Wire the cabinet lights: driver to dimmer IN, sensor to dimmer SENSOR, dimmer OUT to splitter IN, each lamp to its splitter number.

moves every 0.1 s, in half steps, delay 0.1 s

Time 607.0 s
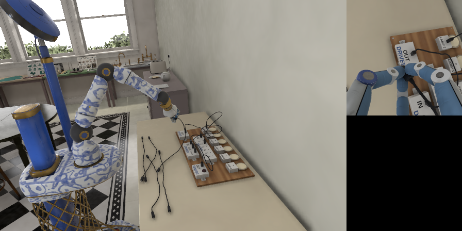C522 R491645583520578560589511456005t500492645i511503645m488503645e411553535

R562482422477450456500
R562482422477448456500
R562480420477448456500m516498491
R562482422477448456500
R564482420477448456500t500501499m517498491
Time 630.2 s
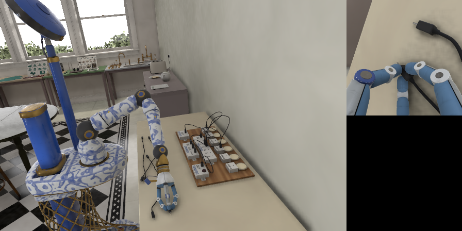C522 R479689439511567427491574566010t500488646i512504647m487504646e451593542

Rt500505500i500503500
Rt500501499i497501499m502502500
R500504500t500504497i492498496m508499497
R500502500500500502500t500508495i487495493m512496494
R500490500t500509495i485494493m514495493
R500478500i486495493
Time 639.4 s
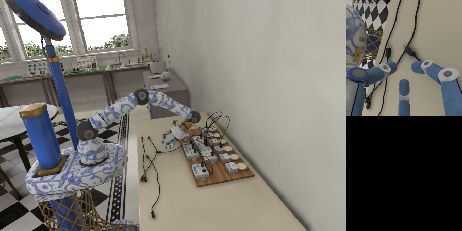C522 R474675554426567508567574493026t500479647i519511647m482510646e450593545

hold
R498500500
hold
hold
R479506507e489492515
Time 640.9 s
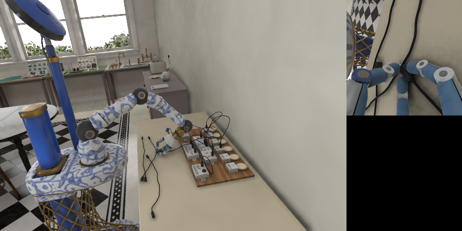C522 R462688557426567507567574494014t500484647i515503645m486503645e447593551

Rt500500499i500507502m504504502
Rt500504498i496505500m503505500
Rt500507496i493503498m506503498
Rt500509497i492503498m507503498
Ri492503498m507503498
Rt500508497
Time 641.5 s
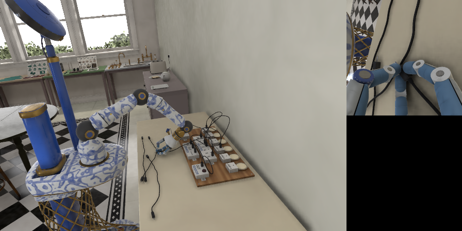C522 R462689557426567508566575494009t500486647i512500644m488500644e447594551

R498506502
R498496502
R498482500
R498468500i491499496m509499496
R500462500i489496494m511496494
R500464500t500503498i488495493m513495493
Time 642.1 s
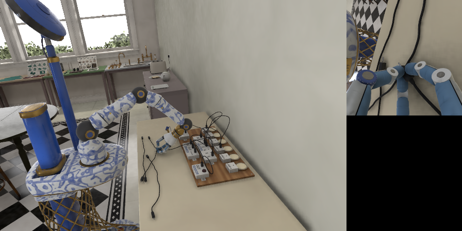C522 R461685557426567507566574494006t500491645i512503645m488504645e446591551

R500470500t500504498i487495492m514494492
R500482500i486495492
hold
hold
Rt500503498m515496492
R502494498t500503499
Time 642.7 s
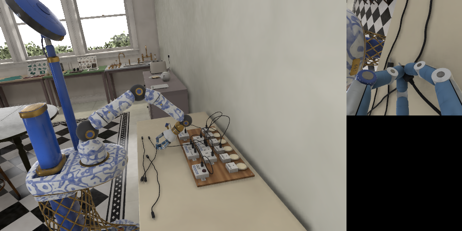C522 R461679557426567507567574494005t500492645i512502645m488502645e444587550

R517472489500500498500
R533446480500498494500i485496492e495480490
R546420471501496484500
R557402466502494472500
R565398458503492462500
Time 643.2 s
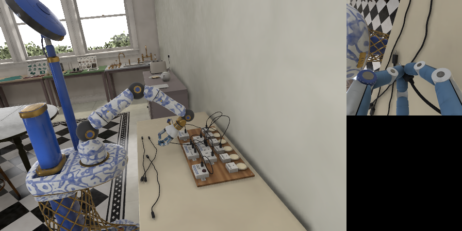C522 R468669554430571507571570495005t500491645i512502645m489503645e443582548

R573404455501490454500t500502499
R581418454501490452500
R592430450503490450500
R600446447503490450500
R606460445503488450500m516496491
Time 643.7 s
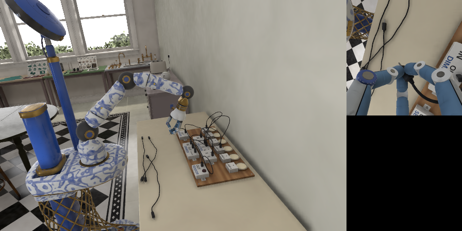C522 R490646542464593505593536503005t500491645i512502645m489503645e434566539

R608474445503488450500e502492478
R610480446504490448500
R614482444502490448500i484497492m515496492
R612486446504490448500
R615492454504490448500
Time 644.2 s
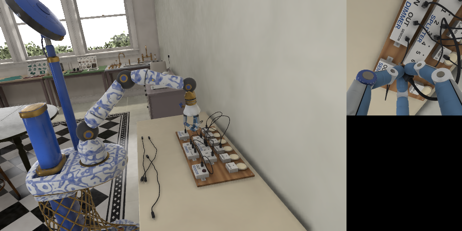C522 R520638527508599507599491513005t500491645i512502645m489503645e436564532

R615498464504490448500m515497492
R616520482503490450500
R606546501503492456500
R578582509502494468500
R543610509501496482500e534546496
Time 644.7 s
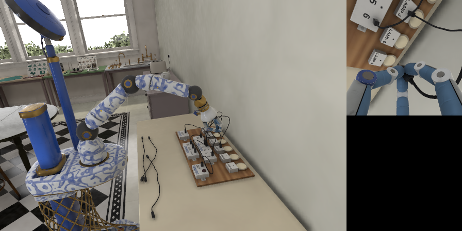C522 R552641520548587512584450520005t500491645i512503645m489503645e443570524

R518616505
R506610502
R500588502502500498500m516497491
R500566502
R500536500
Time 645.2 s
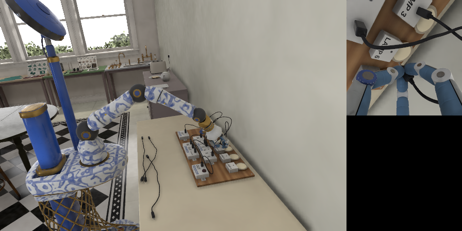C522 R558667521555582513580443521005t500491645i512503645m489503645e451581522

hold
R498500500i484498491
hold
hold
hold
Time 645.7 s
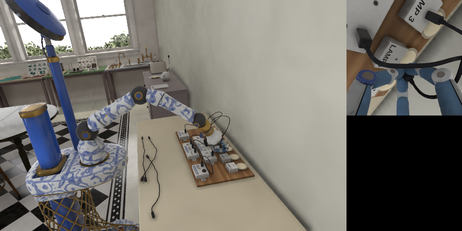C522 R558671521555582514579443521005t500491645i512503645m489503645e452583522

hold
hold
hold
R502510498
R504520496500500502500i483498491
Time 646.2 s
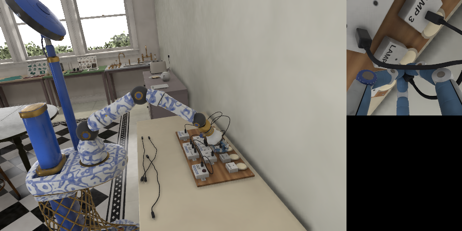C522 R558671521555582514579443521005t500491645i512503644m489503645e452583522

R504520496
R504512498
R502510498
R500514498
R500510500
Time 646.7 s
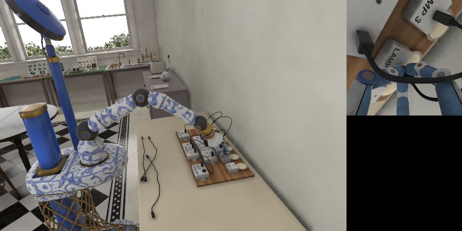C522 R559676520555583514580444521005t500492645i511503644m489503645e454586521

hold
hold
hold
Ri484497491
R500502500t500503499i480494488m521494487
R498506500i479494487m521494486
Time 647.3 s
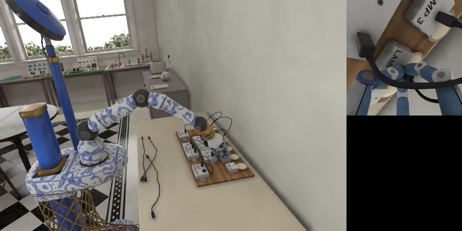C522 R559677520555583514580444521005t500492645i511503644m489503645e454587521

R498510500m521494487
R500512500i480495488m520495488
R500514500
R500516500
R500516500
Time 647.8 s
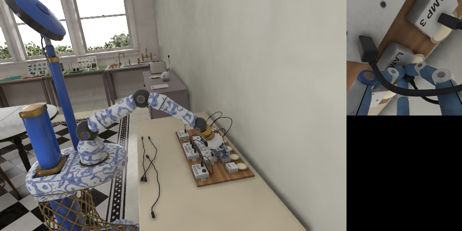C522 R559678521555582514580443521004t500493644i511504644m489504644e454587520

hold
Ri480494488
Rt500508495i484493492m516493492
hold
R500508500t500506496i486494493m514494493
R500500500t500497500i493499497m507498497
R502496500t500489503i502504501m498503501
R502496500t500487504i505505502m495505502
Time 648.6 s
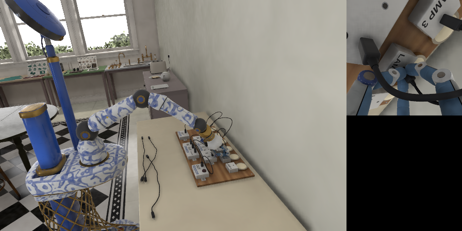C522 R559679520555583514580444521004t500494643i511504645m488504645e454587520

R500494500t500490503i505506501m495506501
R496492500t500492502i504505501
R494484500t500493502i502502500m499502500
R492472497t500494502i500500501
R482456495t500496501i502500500m498501500
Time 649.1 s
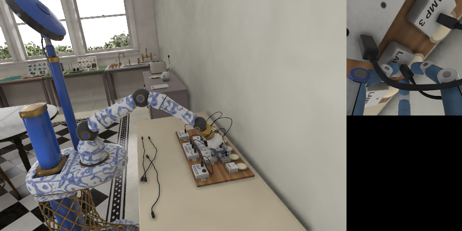C522 R558677520555583514580444521022t500482646i517510646m483510646e453586520

R467434492t500499500
R451414487502502502500e451426507
R441398484504506506500
R435394487507512513500
R428396493513518521500
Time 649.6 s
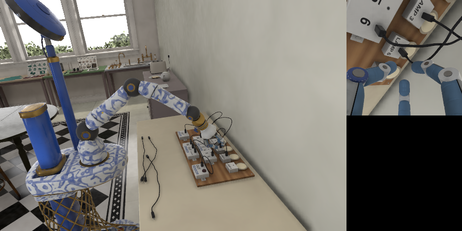C522 R548658518554583514581444519027t500478647i519511647m481511646e443569521

R417408508516526529500
R406432529518532535500
R400462551519534539500
R399492565521534542500
R405514574521534540500
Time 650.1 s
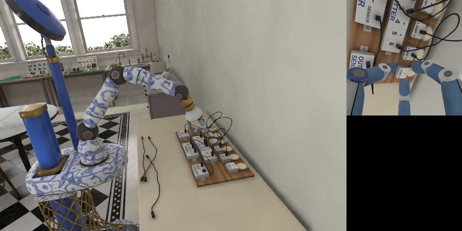C522 R525638523535592516594466491028t500478647i519511647m481511646e427555527

R406526580521534540500
R408530582521534540500
R408532582521534540500
R408532580521532540500e484496521
R406532582523534540500
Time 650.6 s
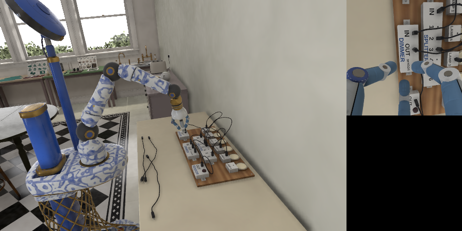C522 R499644544509596528591503459028t500478647i519511647m481511646e419552532

R408532582523534538500
R408532580521534538500
R408532580521534540500
R408534582523532540500
R406536582523534540500
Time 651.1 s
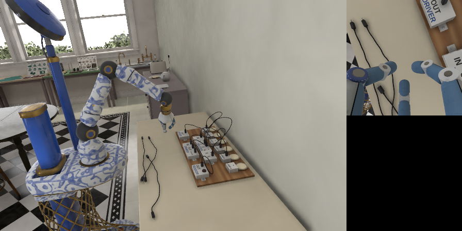C522 R474652566488588546567541438028t500478647i519511647m481511646e415550535

R406536580521534538500
R410542580522532536500e504510524
R416552578520528531500
R431564569514522525500
R448574555509514515500
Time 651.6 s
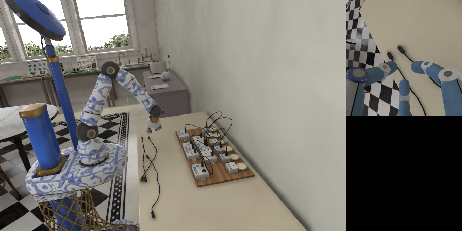C522 R449663587478572566530570435028t500478647i519511647m481511646e416552540

R465572540506506506500
R482562527
R491544515
hold
R500504502
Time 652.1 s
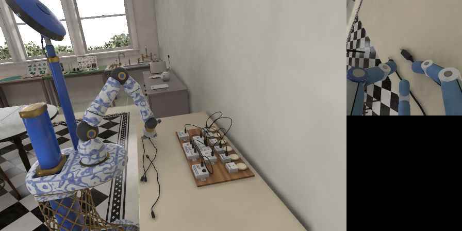C522 R441679597478567571521574436028t500478647i519511647m481511646e424562549

hold
hold
R496508522
R493516542e496516528
R493522548500502500500
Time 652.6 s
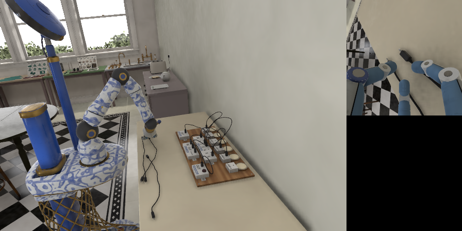C522 R440680599478567571521574436028t500478647i519511647m481511646e424563550

R493524542
R494522528
R497522516t500504500i498499500m502499500
R500520506t500506500i496498500m504497500
R500518500t500506500i496498500
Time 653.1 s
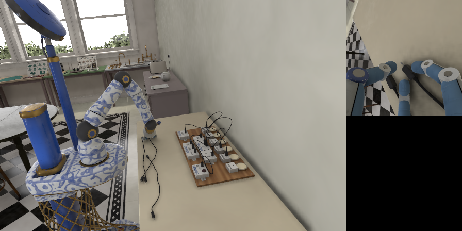C522 R439686609478567571520574436026t500479647i519510647m481511646e425568557

R500516500t500506500i496499501m504500501
R498516502t500506500i496501501m504502501
R498514502t500506499i496502501m504503501
Rt500501499i495503501m504504501
Rt500505498i496504500m503504500
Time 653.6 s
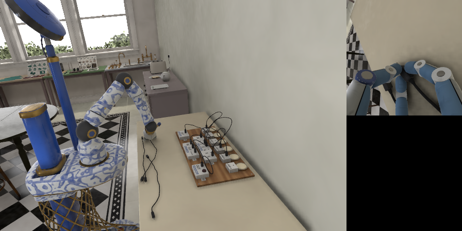C522 R439688608478567571520575436011t500487648i513502645m487501645e426570557

Rt500508496i493502497m506503498
Rt500509496i493502497m507503498
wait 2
R498508500
R498498500t500509496i491501497m508501497
R498486500t500510496i490500496m509500497
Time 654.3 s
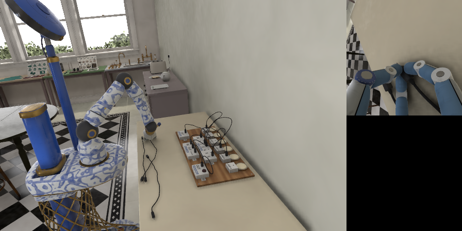C522 R439688609478567571520575437008t500488647i512502645m488502644e427571557

R500472500i489497495m510497495
R500462500i488494493m512495493
R500462500i487493492m513494492
R500470500i486494492
R500482500
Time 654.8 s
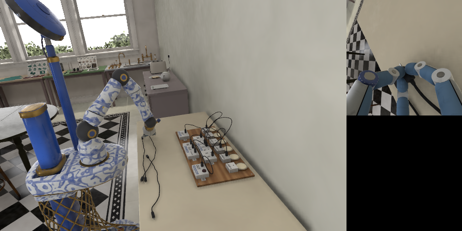C522 R439682609478567571520574436005t500493645i512503645m488503645e423565554

hold
Rt500504498m513495493
hold
R502496496
R517480479500498500500
R535460460498496498500
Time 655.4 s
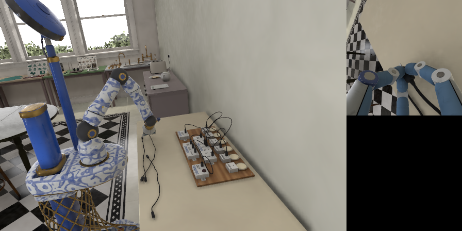C522 R439679609478567571520574436005t500493645i512503645m488503645e422563553

R552442442497486488500
R561430432496476478500e479464460
R567424427494464468500
R570424423493454457500t500503498i485495492m514495492
R574430419491450453500
